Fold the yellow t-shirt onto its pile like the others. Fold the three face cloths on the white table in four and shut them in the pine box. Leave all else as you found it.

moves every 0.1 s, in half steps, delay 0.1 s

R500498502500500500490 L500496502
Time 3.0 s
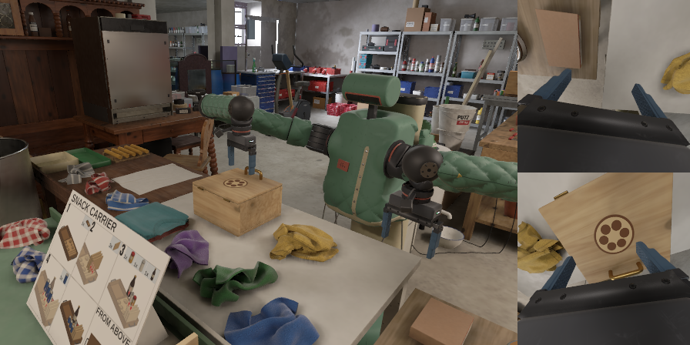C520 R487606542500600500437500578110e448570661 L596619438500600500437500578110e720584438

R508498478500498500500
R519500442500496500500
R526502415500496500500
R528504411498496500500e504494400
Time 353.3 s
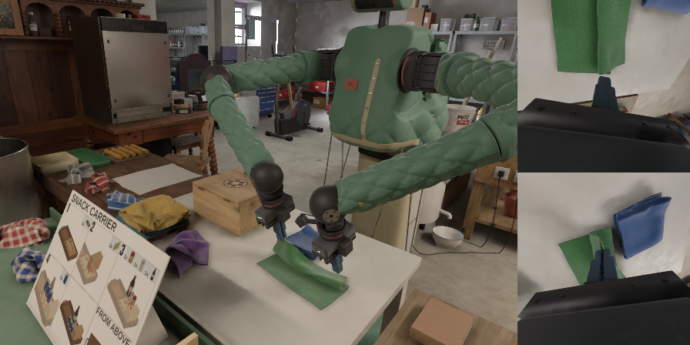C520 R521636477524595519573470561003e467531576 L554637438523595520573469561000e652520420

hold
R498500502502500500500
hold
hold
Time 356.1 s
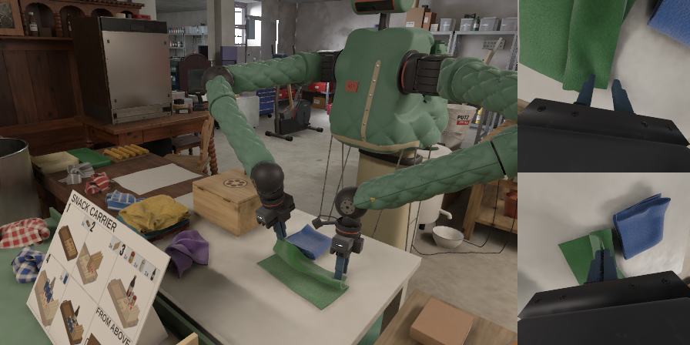C520 R521637477523595519573470561003e467532575 L561654454495600492554509584031e664530421

hold
hold
hold
hold
hold
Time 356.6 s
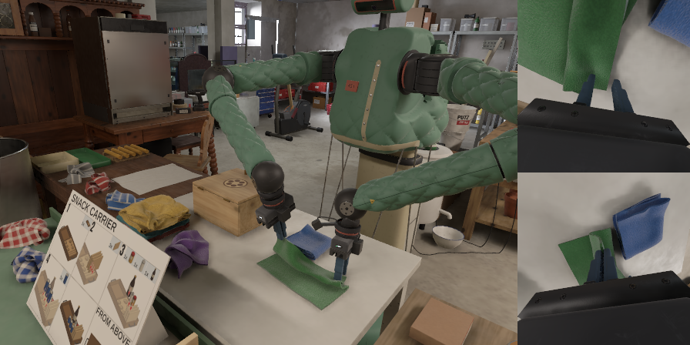C520 R521636477523595519573470561003e467532575 L561654454495600492554510584031e664532421

hold
L500504504502500498497
hold
hold
L502504504500502500497
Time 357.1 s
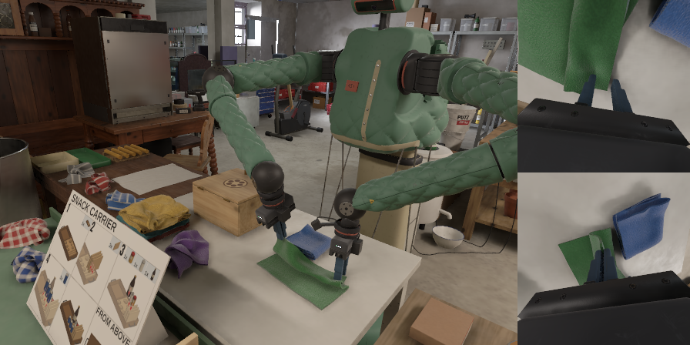C520 R521636477523595519573470561003e467532575 L561654454495600492553509584028e664532421

hold
L502504506502500498497
hold
L502504506502500500497
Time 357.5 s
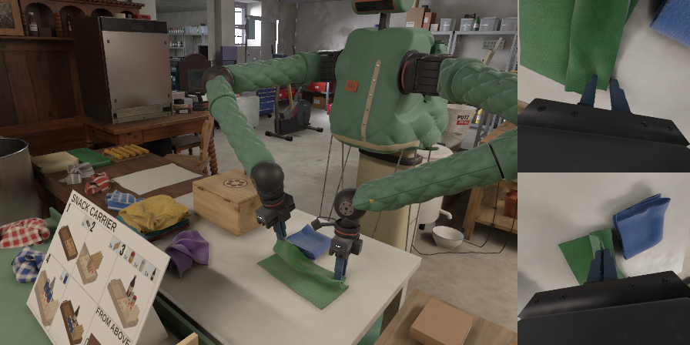C520 R521636477523595519573470561003e467532575 L561654454495600492554510584024e664532421

hold
L504504506502500498497
hold
L502504504502500498497
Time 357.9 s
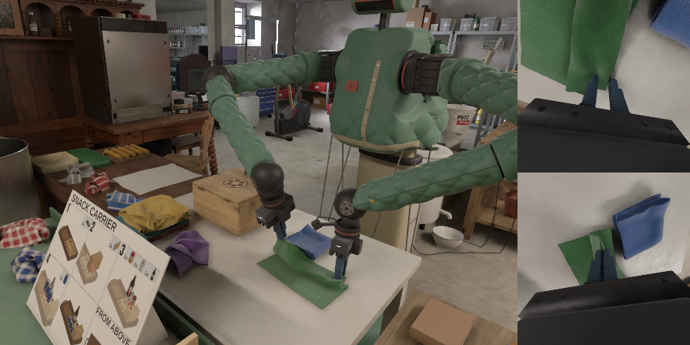C520 R521636477523595519573470561003e467532575 L561654454495600492553510584020e664532421

hold
L504504506500502498497
hold
L502504504502500498497
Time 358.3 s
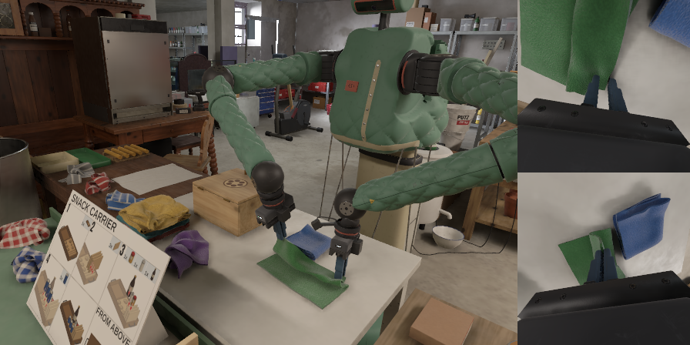C520 R521636477523595519573470561003e467532575 L561654454495599491554510584017e664532421

hold
L502504504502500500497
hold
L502504504500500498497
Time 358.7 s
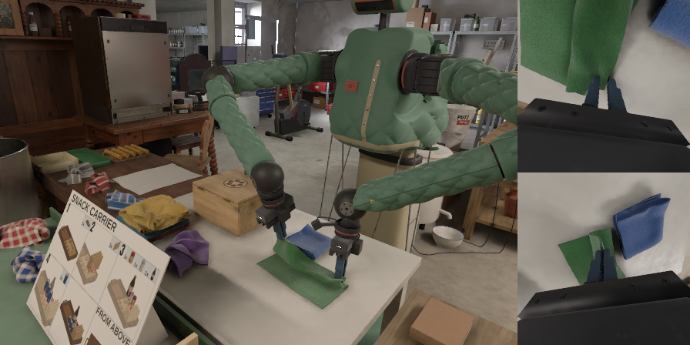C520 R521636477523595519573470561003e467532575 L561654454495600492554510584015e664532421

hold
hold
L502504504502500500493
L502504504502500500493
